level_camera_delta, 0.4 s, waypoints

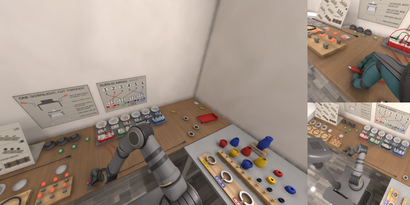R -379 756 242, -45 84 -31, -58 0 81, 11, tips 14 23 91, 15 56 92, 5 37 62. Base. Camera 756, 0 57 82, 100 0 0

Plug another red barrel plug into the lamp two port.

R500503499500500500494t501504500i500495500m500500500
